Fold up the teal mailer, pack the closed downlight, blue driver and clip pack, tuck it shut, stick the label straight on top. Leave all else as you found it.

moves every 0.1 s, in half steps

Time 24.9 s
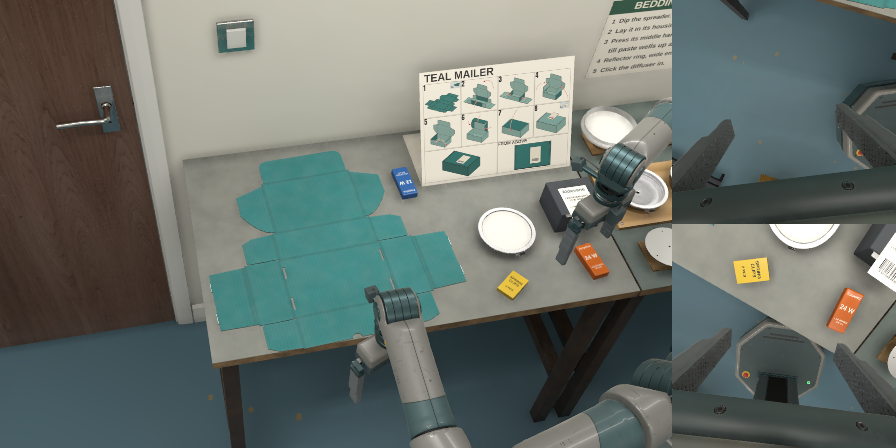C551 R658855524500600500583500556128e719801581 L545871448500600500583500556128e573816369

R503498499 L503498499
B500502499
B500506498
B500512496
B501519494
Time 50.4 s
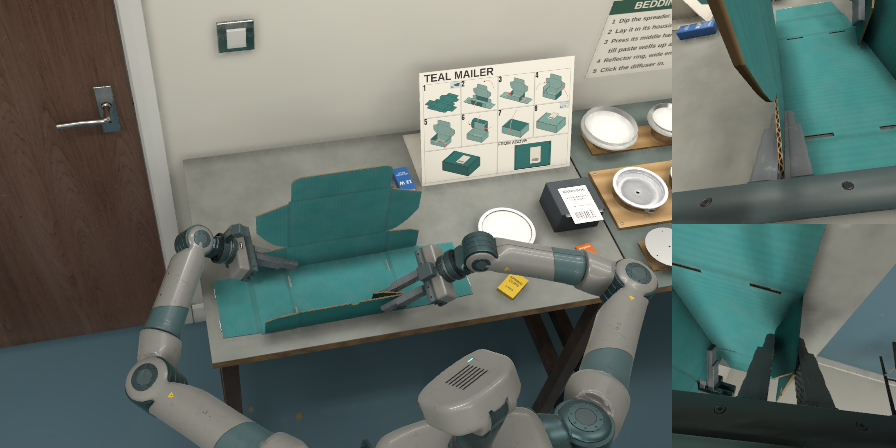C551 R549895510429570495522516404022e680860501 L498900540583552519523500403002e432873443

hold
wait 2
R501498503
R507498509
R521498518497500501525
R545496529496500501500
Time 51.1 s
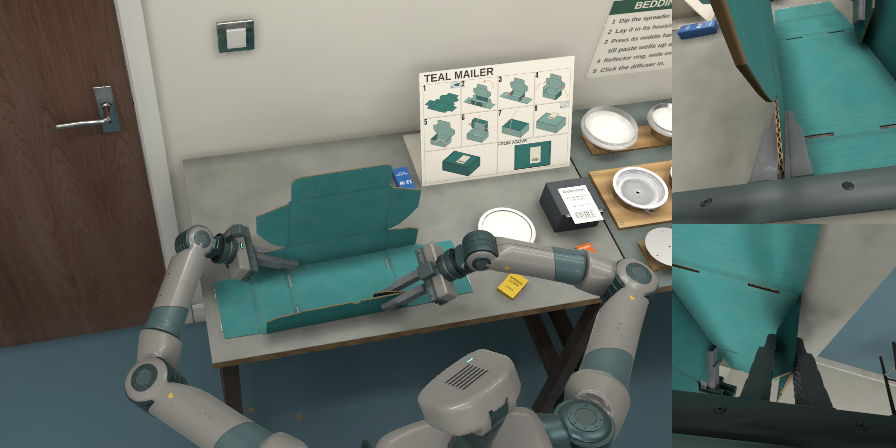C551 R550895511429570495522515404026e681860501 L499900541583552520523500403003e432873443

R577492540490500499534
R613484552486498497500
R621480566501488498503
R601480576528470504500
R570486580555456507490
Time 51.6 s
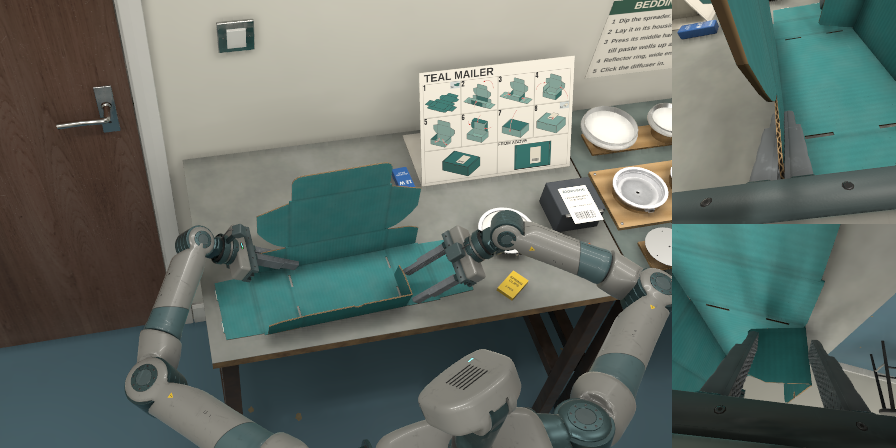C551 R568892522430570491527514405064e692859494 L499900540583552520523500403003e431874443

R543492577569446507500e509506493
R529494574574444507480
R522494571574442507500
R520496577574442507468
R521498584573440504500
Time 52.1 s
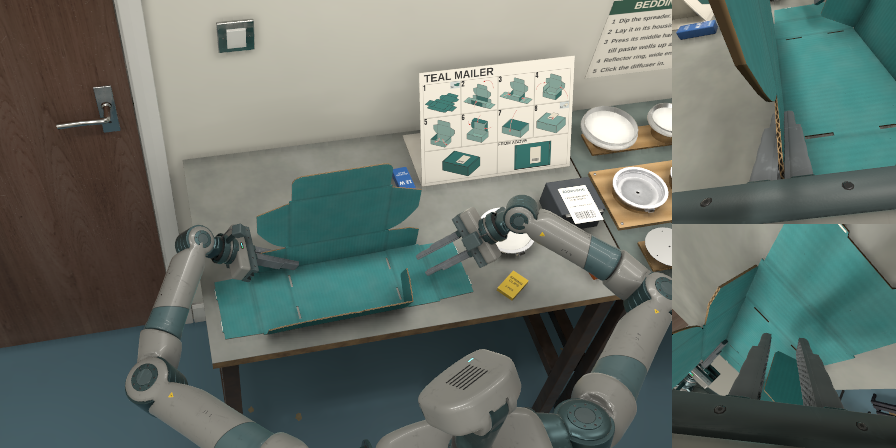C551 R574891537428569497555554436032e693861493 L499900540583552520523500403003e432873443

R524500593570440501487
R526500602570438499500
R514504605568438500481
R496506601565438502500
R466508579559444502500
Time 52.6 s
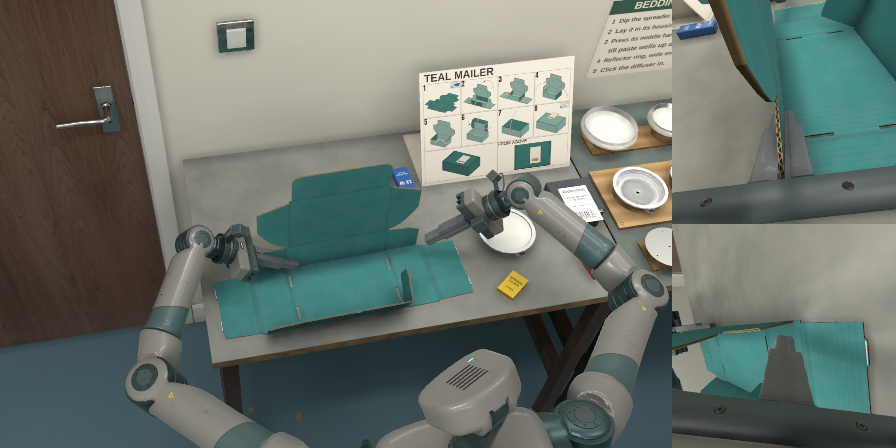C551 R578892556428569498569572492000e685864498 L499900540583552520523500403003e432873443

R433506551553450500500
R423504496542462500500
R435500431530474500500e496506501
R444500374
R450502347
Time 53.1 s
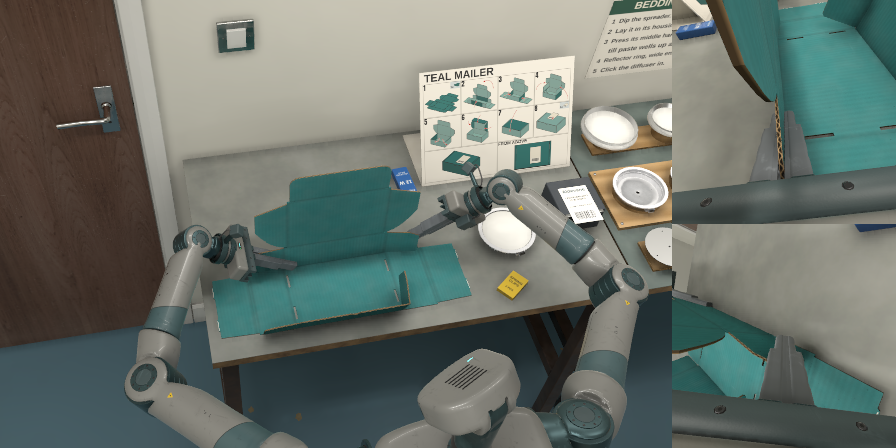C551 R567893555428569498566569528000e678866501 L498900540583552519522500402003e432873443

R448500363504498501500
R416498394
R390498440508498503500
R378498485520498505500
R393498522532498507500
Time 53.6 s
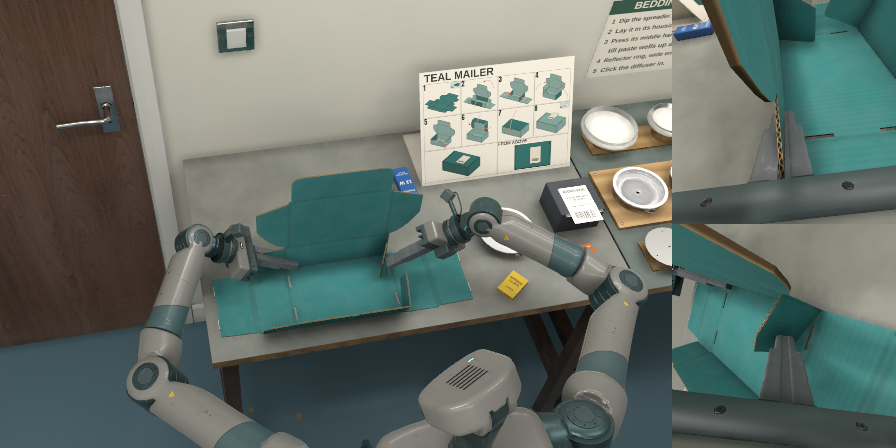C551 R554893537428569500566569531000e675867502 L499900540583552518521500402003e432873443

R423496551537500509500
R454496558535500510500
R478496545
R494498523
R501496504504500501500
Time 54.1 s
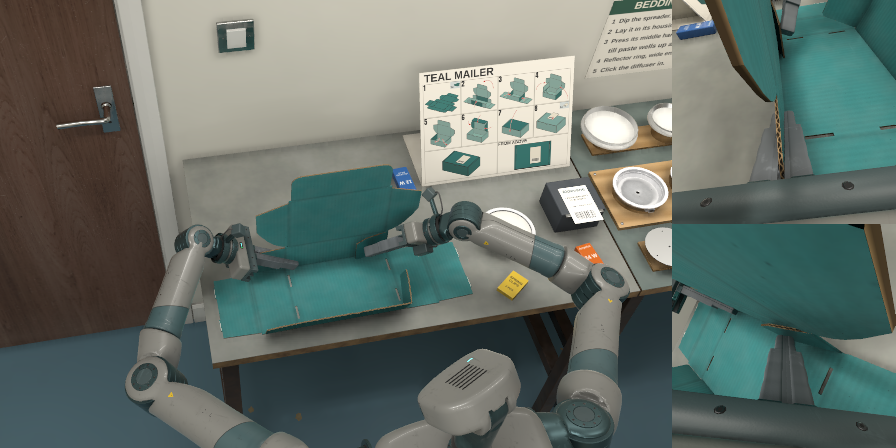C551 R541893545424564513562564545000e668870504 L499900540583552519523500403003e432873443

R517496476491502497500
R541496438470502494500
R573498426450512493500
R600498440434526494500e569482473
R617498463427540496500
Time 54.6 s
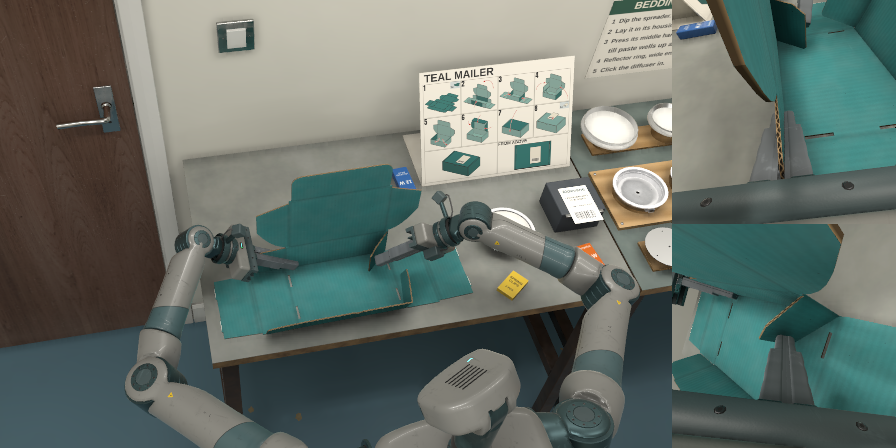C551 R549893537427568504566570528000e675868502 L499900540583552519523500403002e432873443

R623498475424548494500
R624498478424554494500
R622498477424556492500
R620498479427556491510
R615498479429556492500
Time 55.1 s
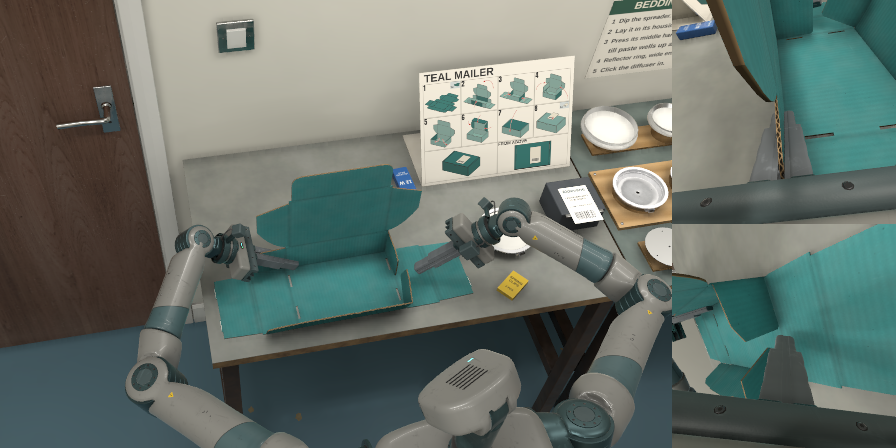C551 R573893533429570495568566469000e691864493 L499900540583552519523500403002e432873443

R613500480429558492519
R610500482429558492500
R608500483429558490511e562476450
R605502486429558490500e558476450
R599502490432558489512e549474456
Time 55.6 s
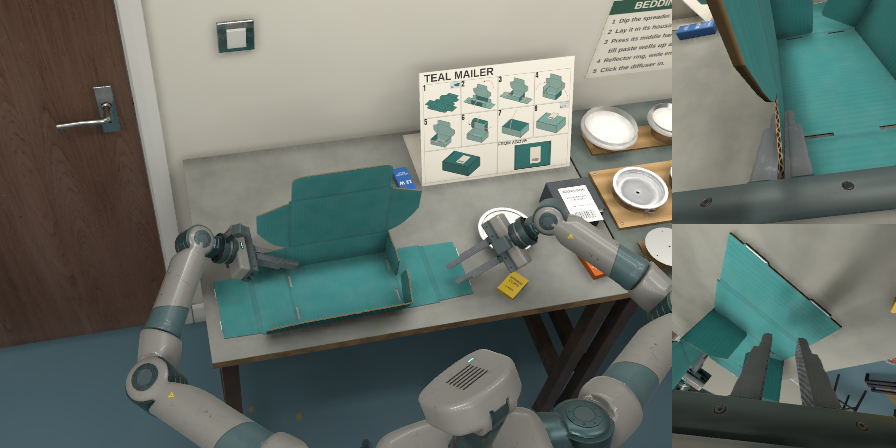C551 R594893530430570489549536420030e705860483 L499900540583552519523500403002e432873443

R592504492433558487500
R574504494443548488518
R550502496459534490500
hold
R510498497491508497500
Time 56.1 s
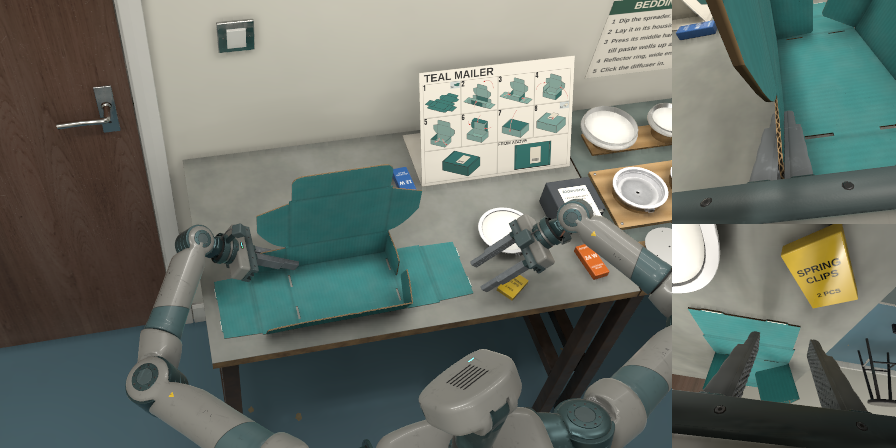C551 R607894529431570485523502403060e711857477 L499900540583552519523500403002e432873443

hold
hold
hold
R501500498
hold
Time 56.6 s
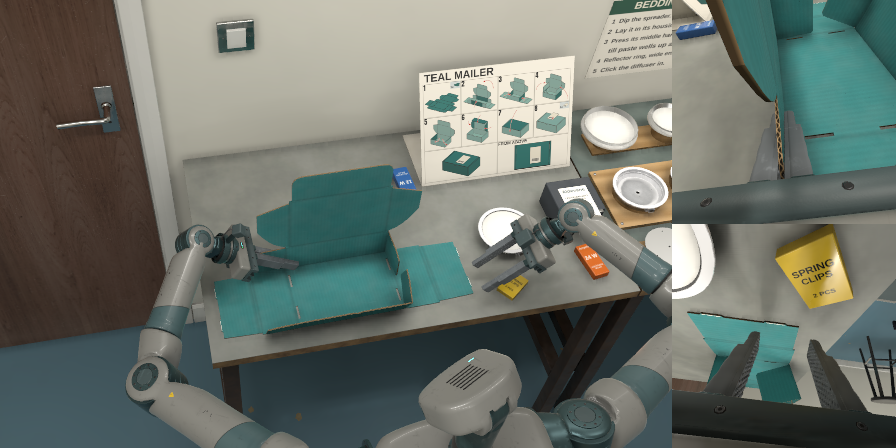C551 R608894529431571485522500402060e711857477 L499900540583552519523500403002e432873443

hold
hold
R499498497
hold
hold
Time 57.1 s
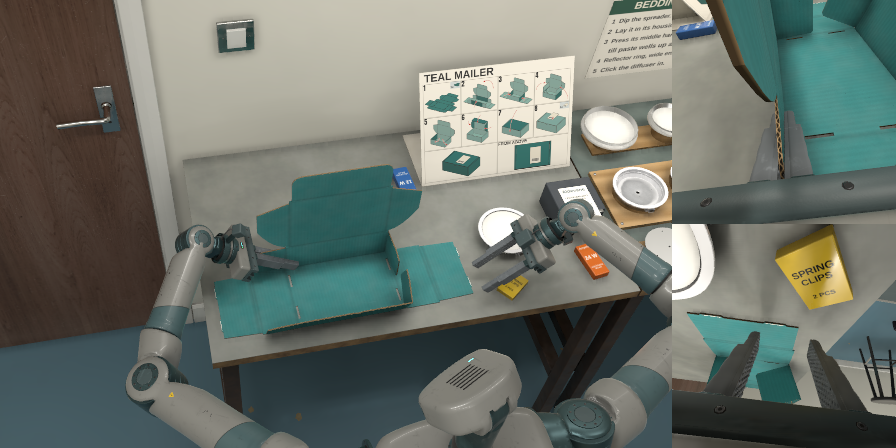C551 R608894529431571485522500402060e711857477 L499900540583552519523500403002e432873443

hold
R498498499
hold
hold
L499492497503500492500
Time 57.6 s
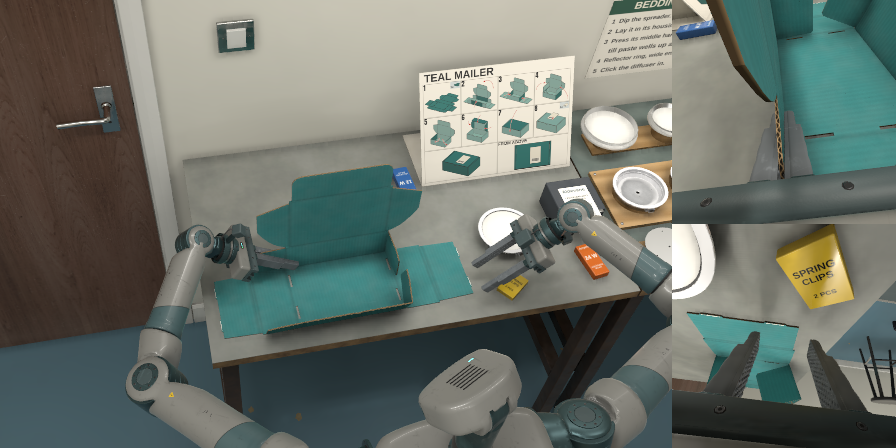C551 R608894530431571485522500402060e711857477 L499900540583552519523500403002e432873443

R499500497 L497484497505500485500
R497506503500498500500 L497480497505500480500
R488514504 L494480498507500481500
R454510492 L496486499505500485500
R414502474500498500510
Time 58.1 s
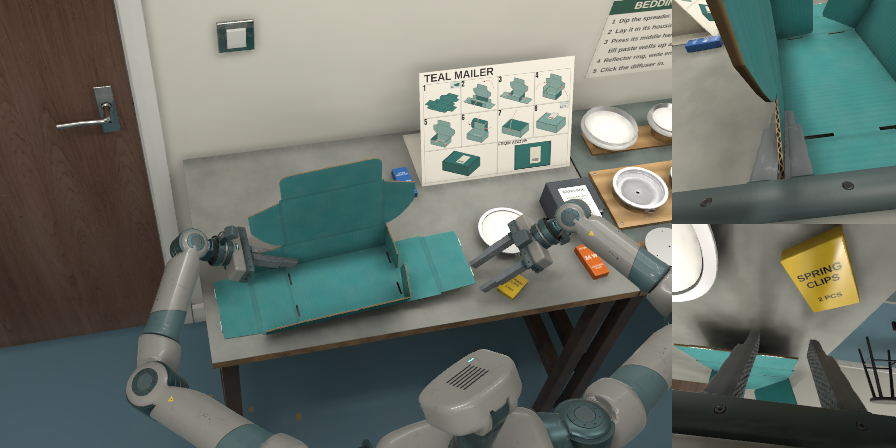C551 R606896530431571484523500403060e710858478 L498897540588544521523500403002e432876442

R379494453506496502500 L501496498503502497500
R362492441512492502518 L501500498502502501500
R364488435525484507500e452506545 L511504500499500508500
R383482442539478509518 L506514500497498516500
R412466456555472511500 L504514499497498520500
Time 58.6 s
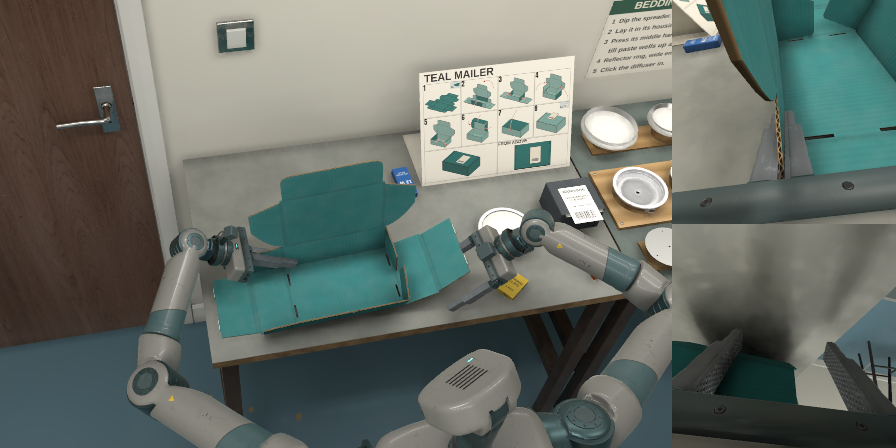C551 R584895522431571486527507404102e702859486 L498898540587544519522500402003e432876442

R433452468562468511509 L504510499498500516500
R441430475547480510500 L503508499498498512500
R438414476526496509505
R428428475510510508500 L500502500
R420454474504516508500
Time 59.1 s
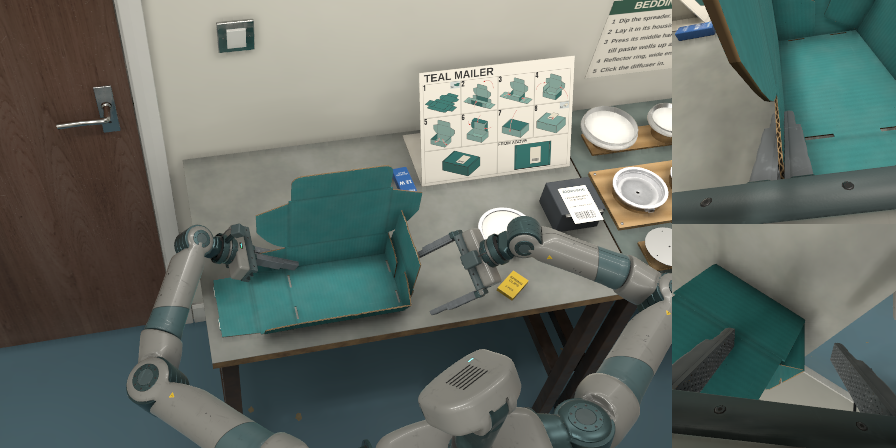C551 R569883515427569499536537414121e697856490 L499900540584551519522499402003e432874443

R428482483511514506500
R440498496522510504490
R459506513540498495500
R470506525553488489466e466492524
R483506524546486489500e475492517
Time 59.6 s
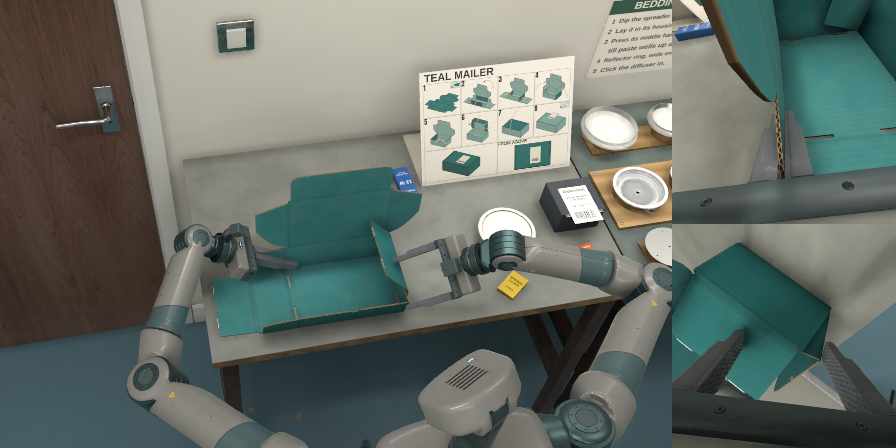C551 R559881516427567514532551420086e690855496 L498900540584551518522499402003e432874444

R491506514530488492496e486492510
R495504507515494495500
R495504502507494492500
R487514500502484475500
R482528498501474454500
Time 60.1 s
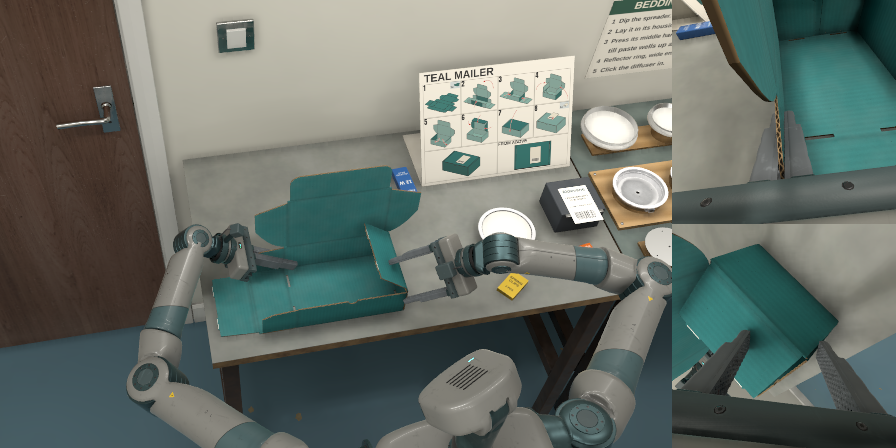C551 R558882517431570518541558429084e686852498 L498900540584552519522499403003e432874443

R484544497509470433500 L507498498501500503500
R492552497517472421509
R507554505529470419500
R517548517538464422523
R520536539550458431500
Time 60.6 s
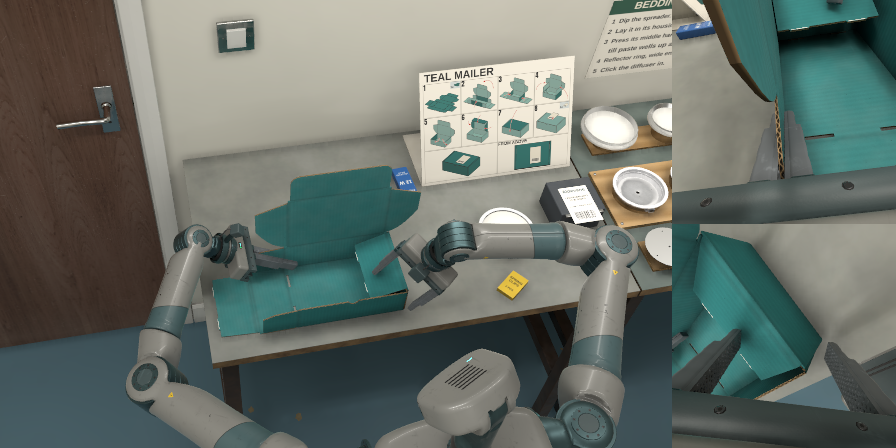C551 R556891518467592518576538447107e663840509 L498900540584552519522499403003e432874443

R512526563557454441492e411448519
R501516587562450450500
R490508600562446456480
R488500595558438463500
R487496585552434465493
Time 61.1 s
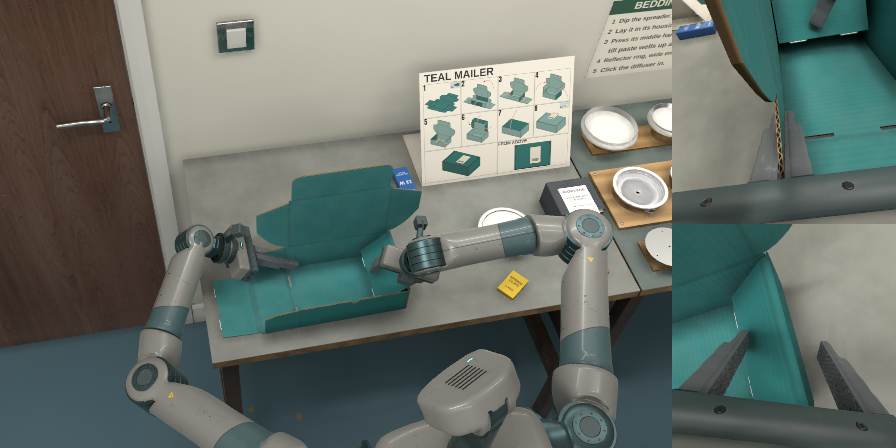C551 R555895533486587547597522489086e649832512 L499900540583552519523500403003e432874443

R488494576549438469500
R489494574550448471486
R497500569552468480500
R504506556548486489476
R507508534535498497500
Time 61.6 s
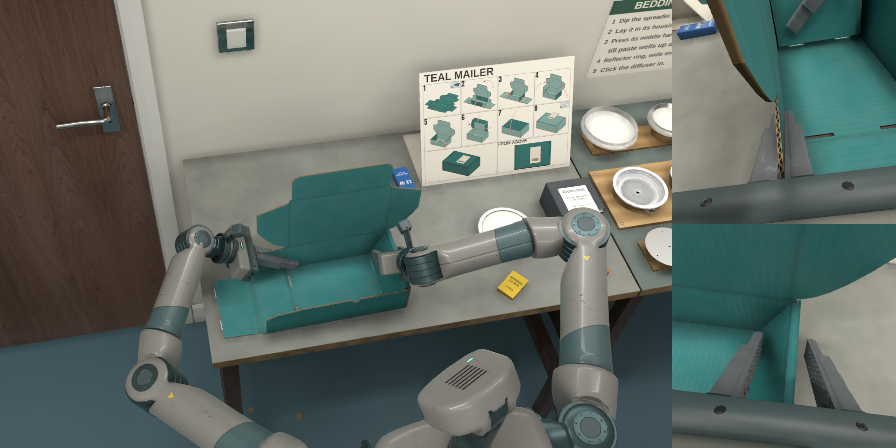C551 R553894546482573566597503523053e649831512 L499900540583552520523500403003e432874443

R507504517
hold
R504500501504500499460
R504500501502500501460
R509500503501502498490
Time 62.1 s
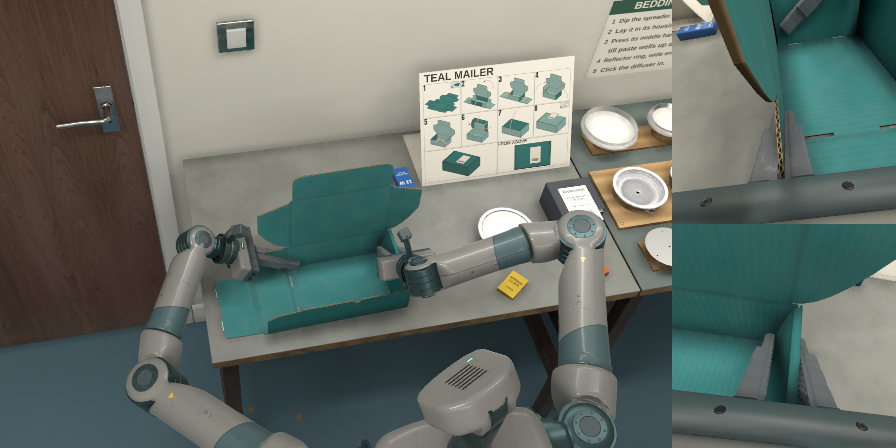C551 R553895549481564574597501524024e649834512 L499900541583551520523500403003e432874443

R508502501501502496490
R508502501501504496490
R508502501501502496490
R506502500501502496490 L495496496501502503512
R506502500499502496490 L487490495
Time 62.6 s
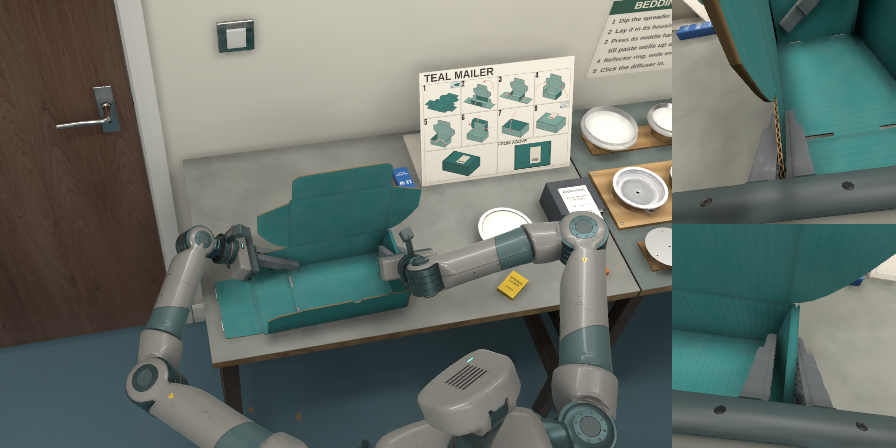C551 R554895549480564574597502524019e649834512 L499900540583552520523500403015e432874443

R504502499499502496490 L473478493501500503505
L436450484e479468486
L395422472500498500510e466452475
L368402458e459442466
L367396449e460444463
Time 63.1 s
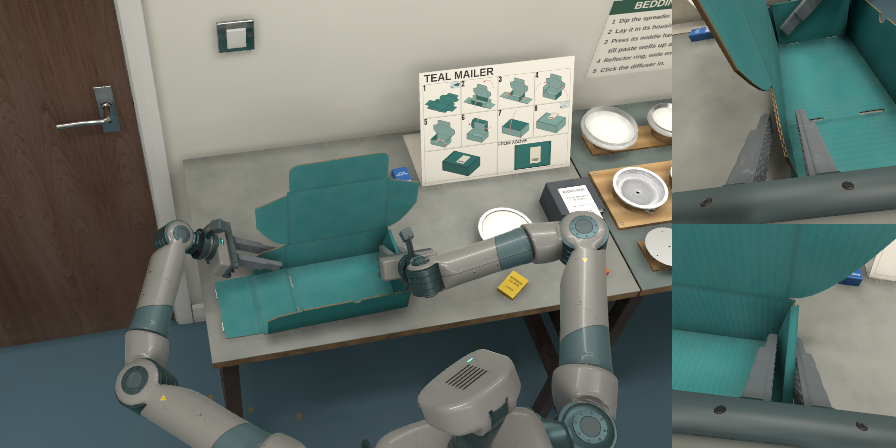C551 R554895549480564574597502524018e649834512 L485891537583552520524500403030e427868439

L396412440e462456457
L433434432499500502500e461464448
L477460407499500515500
L511478379499500527500
L536490349499500538500
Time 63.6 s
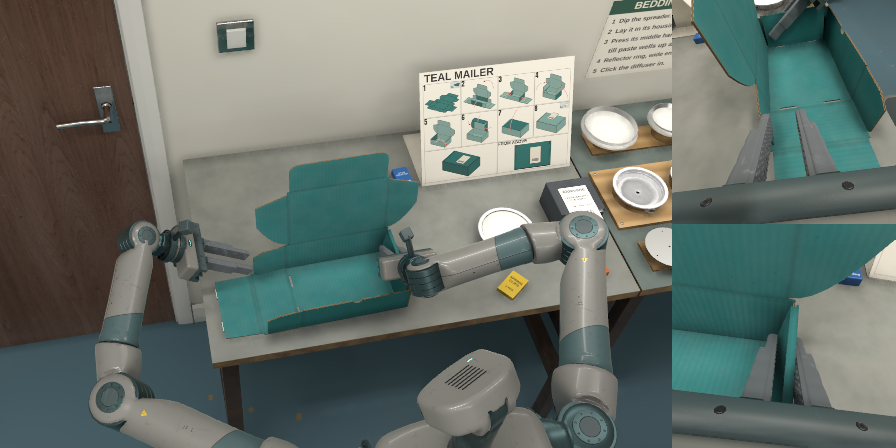C551 R554895549480564574597502524018e649834512 L472878522580557520524501403030e418860426

L549496331499500540500
L558500323500500530500e453464367
L565502321e461466363
L577508330499502508500
L584512345
